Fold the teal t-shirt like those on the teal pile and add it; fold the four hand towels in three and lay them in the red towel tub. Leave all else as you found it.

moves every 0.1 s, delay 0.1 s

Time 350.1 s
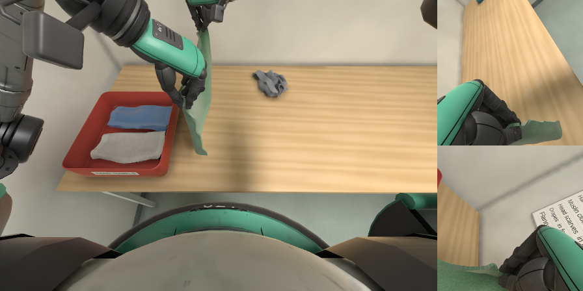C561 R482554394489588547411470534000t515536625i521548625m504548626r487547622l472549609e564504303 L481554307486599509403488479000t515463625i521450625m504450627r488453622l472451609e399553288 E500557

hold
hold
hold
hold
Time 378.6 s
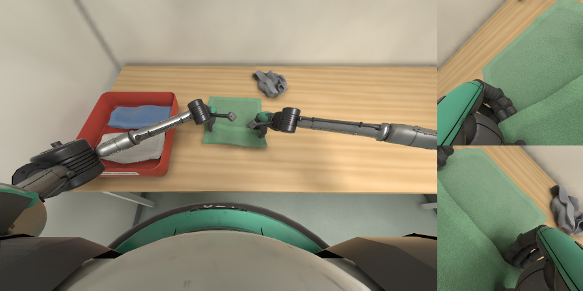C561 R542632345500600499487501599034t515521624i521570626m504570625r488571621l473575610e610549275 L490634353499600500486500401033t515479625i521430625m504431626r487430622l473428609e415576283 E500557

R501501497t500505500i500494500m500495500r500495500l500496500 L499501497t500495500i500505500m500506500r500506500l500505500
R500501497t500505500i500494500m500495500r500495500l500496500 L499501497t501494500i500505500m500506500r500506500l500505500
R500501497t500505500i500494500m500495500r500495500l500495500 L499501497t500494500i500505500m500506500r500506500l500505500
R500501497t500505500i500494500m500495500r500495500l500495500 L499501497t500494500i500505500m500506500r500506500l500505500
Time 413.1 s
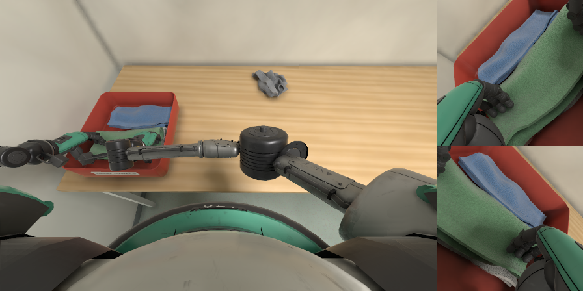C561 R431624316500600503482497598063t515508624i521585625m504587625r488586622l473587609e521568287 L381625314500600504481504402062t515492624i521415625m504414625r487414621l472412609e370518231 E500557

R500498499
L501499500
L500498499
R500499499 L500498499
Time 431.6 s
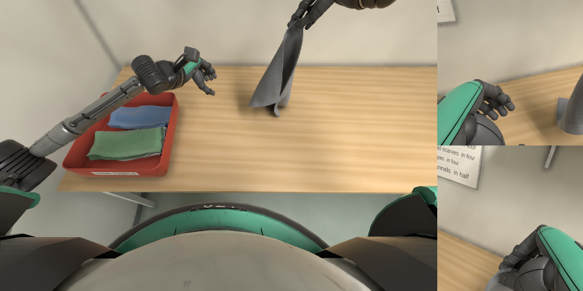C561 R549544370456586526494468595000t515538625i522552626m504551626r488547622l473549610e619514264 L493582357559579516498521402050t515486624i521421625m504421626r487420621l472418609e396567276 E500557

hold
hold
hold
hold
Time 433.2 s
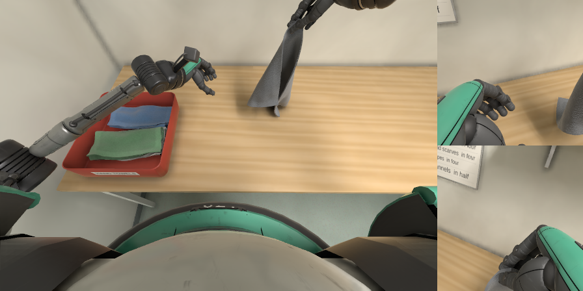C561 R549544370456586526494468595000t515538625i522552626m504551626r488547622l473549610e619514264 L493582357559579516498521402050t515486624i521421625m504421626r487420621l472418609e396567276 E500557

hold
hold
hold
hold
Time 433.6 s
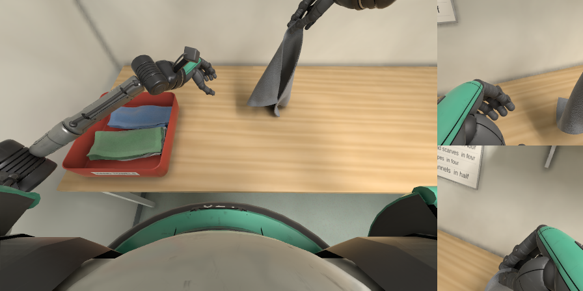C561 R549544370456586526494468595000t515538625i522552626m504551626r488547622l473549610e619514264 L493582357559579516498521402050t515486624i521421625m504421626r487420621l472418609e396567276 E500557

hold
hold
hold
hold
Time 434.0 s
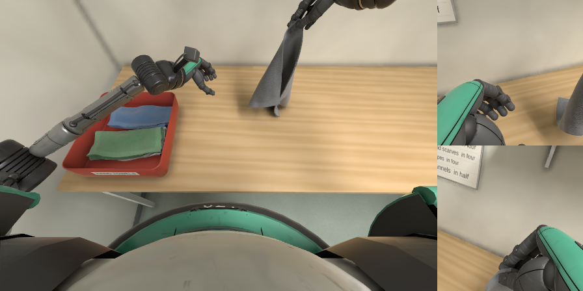C561 R549544370456586526494468595000t515538625i522552626m504551626r488547622l473549610e619514264 L493582357559579516498521402050t515486624i521421625m504421626r487420621l472418609e396567276 E500557

hold
hold
hold
hold
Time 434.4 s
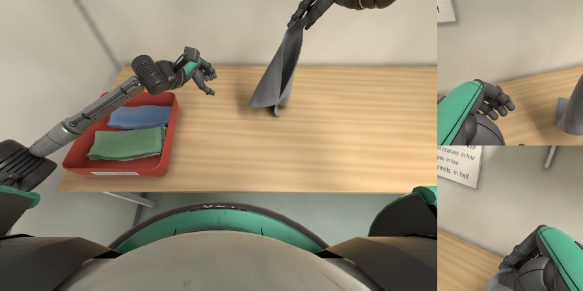C561 R549544370456586526494468595000t515538625i522552626m504551626r488547622l473549610e619514264 L493582357559579516498521402050t515486624i521421625m504421626r487420621l472418609e396567276 E500557

hold
hold
hold
hold
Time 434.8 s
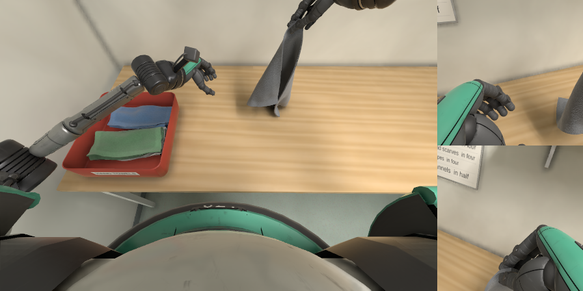C561 R549544370456586526494468595000t515538625i522552626m504551626r488547622l473549610e619514264 L493582357559579516498521402050t515486624i521421625m504421626r487420621l472418609e396567276 E500557

hold
hold
hold
hold
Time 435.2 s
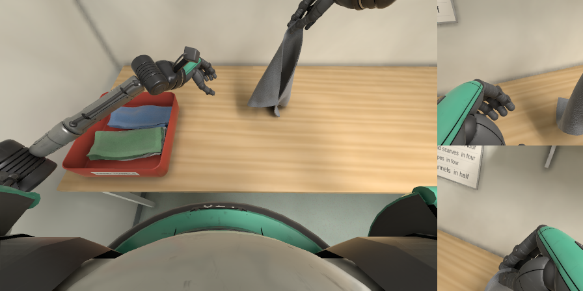C561 R549544370456586526494468595000t515538625i522552626m504551626r488547622l473549610e619514264 L493582357559579516498521402050t515486624i521421625m504421626r487420621l472418609e396567276 E500557

hold
hold
hold
hold
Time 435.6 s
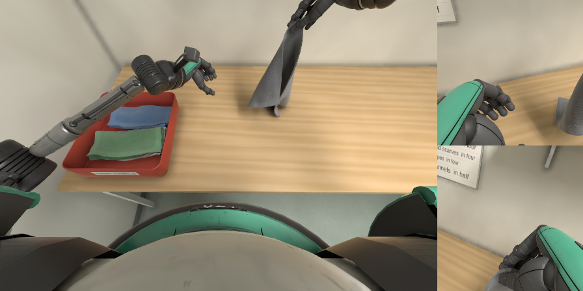C561 R549544370456586526494468595000t515538625i522552626m504551626r488547622l473549610e619514264 L493582357559579516498521402050t515486624i521421625m504421626r487420621l472418609e396567276 E500557

R499497500500501500500 L499499499501499500500
R499494500 L499499498501498500500
R498489500501503499500 L499498495502496500500
R497484500502504498500 L499497493503494500500
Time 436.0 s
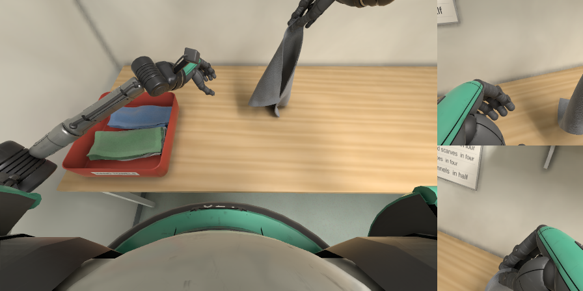C561 R549543370456586527495468595000t515538625i522552626m504551626r488547622l473549610e619513264 L492582356558579518500522403050t515486624i521421625m504421626r487420621l472418609e396567276 E500557

R496480499502505498500 L498497492504493500500
R496479499502505497500 L498497491504492500500
R496478499502505497500 L498497490504491500500e501507494
R495479500502505497500 L499497490505491500500
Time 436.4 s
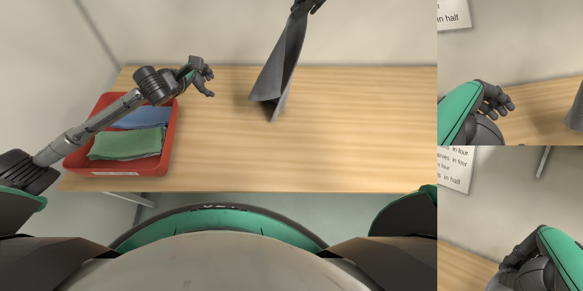C561 R547534371462586533501465594000t515538625i522552626m504552626r488547622l473549610e617510264 L491580353555578530512529405050t515486624i521421625m504421626r487420621l472418609e396571272 E500557

R494479500502506497500e495488503 L499497491505491500500
R494481500501506497500e494486503 L499497491504491500500
R495482500501505497500e494487503 L499497491504491500500
R495483500502505497500 L499497491505491500500
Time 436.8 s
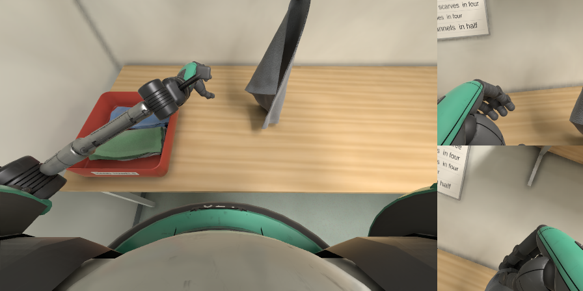C561 R545526371468587537507463593000t515538625i522552626m504552626r488547622l473549610e616506265 L491579350551576541522534409050t515486624i521421625m504421626r487420621l472418609e398574271 E500557

R494483499502506497500 L500496492505491500500
R494484499502506497500 L500496492504491500500
R494486500502505497500 L501497492504491500500
R494488500502505497500 L500498492505491501500
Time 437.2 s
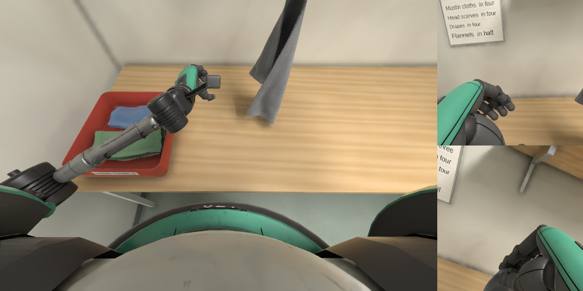C561 R543520371475587542512460591000t515538625i522552626m504552626r488547622l473549610e613501267 L490577347545572552534540415050t515486624i521421625m504421626r487420621l472418609e401578269 E500557

R494489500502506498500 L501497493505491501500
R494490500502506498500 L501497493504491500500
R493492500502506499500 L501497493504492498500
R493493500502508500500 L501497492504493497500
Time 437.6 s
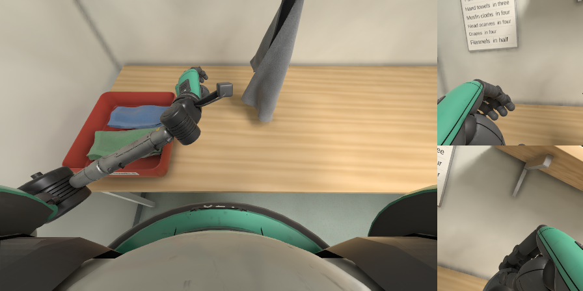C561 R541516371481587546518457588000t515538625i522552626m504552626r488547622l473549610e610498270 L490576344537569562545545423050t515486624i521421625m504421626r487420621l472418609e407583268 E500557

R493494499503509501500 L500497492505493495500
R492493499503509502500e490489505 L501497492505493494500
R492494499503509502500e488488506 L501497492505493494500
R491494500502509502500 L502496492505493494500
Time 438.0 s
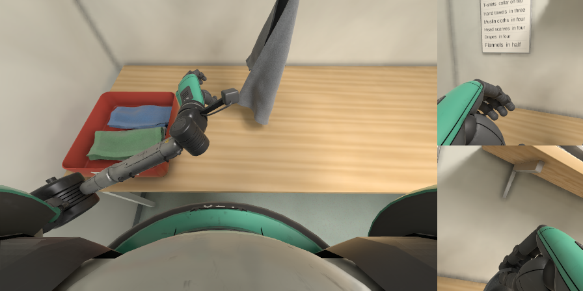C561 R538513371485584552530454583000t515539625i522552626m504552626r488547622l473549610e606494272 L491574341535561571556547431050t515486624i521421625m504421626r487420621l472418609e411586266 E500557

R491495500502509502500 L502497492504493494500e509506499
R491495500502509502500 L502497493504494495500
R491496500503509502500 L502497493505494495500
R491496500503509502500 L502497493505493494500
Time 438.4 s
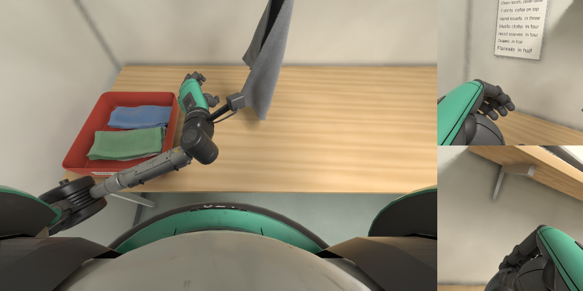C561 R535511371490582556542452577000t515539625i522552626m504552626r488547622l473549610e600490275 L491572339533554578565546440050t515486624i521421625m504421626r487420621l472418609e415589265 E500557

R491496499503509502500 L503497493504493494500
R491496499502510503500 L503497494504493494500
R491497500502510503500 L502497495505494494500
R491498500503509502500 L502497496505494494500
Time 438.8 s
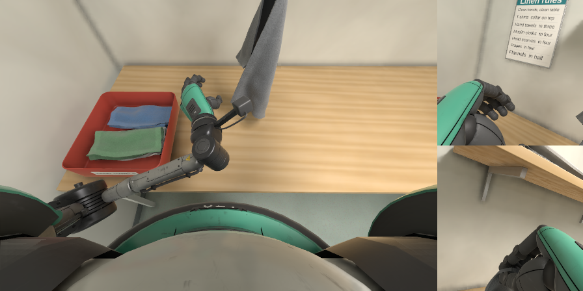C561 R531509372495579560554451568000t515539625i522552626m504552626r488547622l473549610e594487279 L492571336529546584575543450050t515486624i521421625m504421626r487420621l472418609e420592264 E500557

R492498500503509502500e482491506 L502498497504493494500
R493498499503509502500 L503498498504493494500
R493498499502508504500 L503498498504495493500
R494499499502508506500 L502498499503497492500
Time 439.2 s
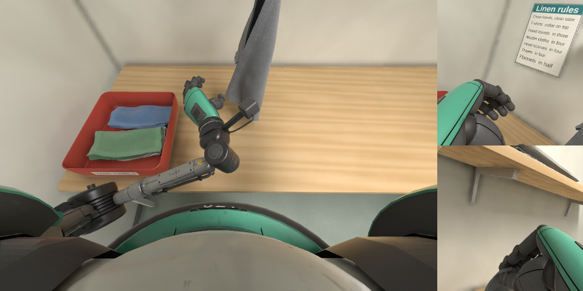C561 R528509372500577564564450559000t515539625i522552626m504552626r488547622l473549610e587484282 L493570335525538589583539460050t515486624i521421625m504421626r487420621l472418609e425594263 E500557

R494499500503508506500 L502498500502498491500
R493499500503507506500 L502498500502497491500
R494499500503507507500 L502498499502497491500
R494500499502507507500 L502498499501498491500
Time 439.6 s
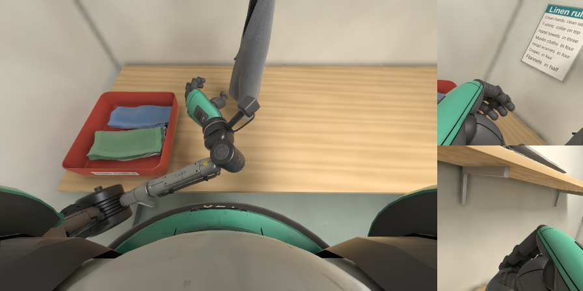C561 R526508372500574567574455549000t514539625i522552626m504552626r488547622l473549610e582483285 L494569335525531591589530465050t515486624i521421625m504421626r487420621l472418609e429595262 E500557

R495500499502507507500 L502498500501498491500e506501501
R494499499503506506500 L503498500502498491500
R495499499503507506500 L503498500502498491500
R495500500503507507500 L503498499502498491500
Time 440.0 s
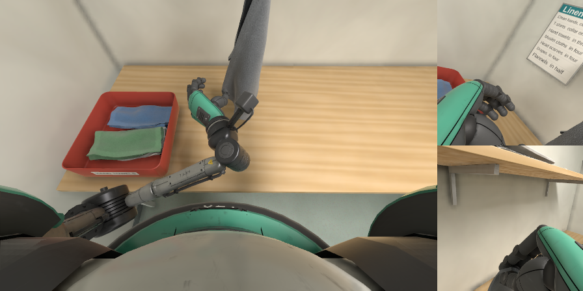C561 R523508372500571570583461540000t514539625i522552626m504552626r488547622l473549610e578484287 L495568335526526593593518468050t515486624i521421625m504421626r487420621l472418609e432596262 E500557

R495500500503507507500 L503499499502498491500
R496499499503507507500 L503499500502497491500
R496499499502506506500 L502499500501498492500
R497500500502505505500 L502499500501498493500
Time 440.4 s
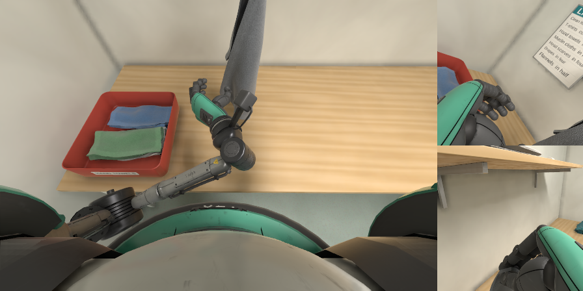C561 R522508371500568573590468530000t514539625i522552626m503552626r488547622l473549610e574484289 L496567335526520594596506472050t515486624i521421625m504421626r487420621l472418609e436596260 E500557

R498500500502504503500e494498501 L502499500501499495500
R499500499501503502500 L501499500501499497500
L500500499
hold
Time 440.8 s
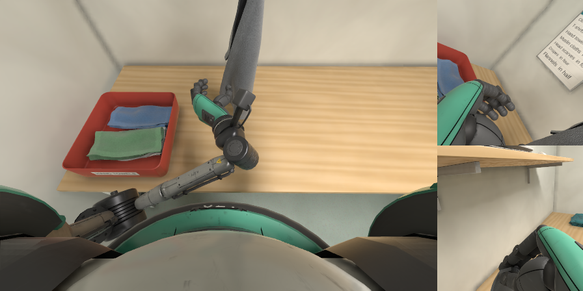C561 R521508372501567574593471524000t514539625i522552626m503552626r488547622l473549610e572484290 L497567335526517595597501474050t515486624i521421625m504421626r487420621l472418609e438597260 E500557

hold
hold
hold
hold
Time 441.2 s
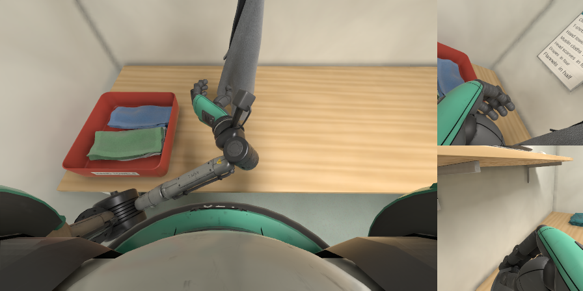C561 R521508372501567574593472524000t514539625i522552626m503552626r488547622l473549610e571484290 L497567335526517595597501474050t515486624i521421625m504421626r487420621l472418609e438597259 E500557

R500499500
hold
hold
hold
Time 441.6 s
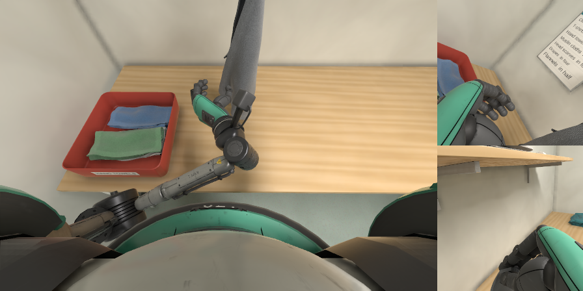C561 R521508372501567574593471524000t514539625i522552626m503552626r488547622l473549610e571484290 L497567335526517595597501474050t515486624i521421625m504421626r487420621l472418609e438597259 E500557

hold
hold
hold
hold
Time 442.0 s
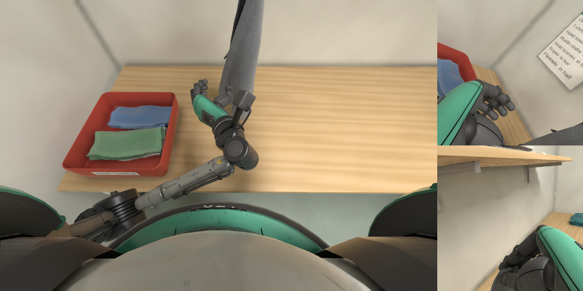C561 R521508372501567574593471524000t514539625i522552626m503552626r488547622l473549610e571484290 L497567335526517595597501474050t515486624i521421625m504421626r487420621l472418609e438597259 E500557

hold
hold
hold
hold
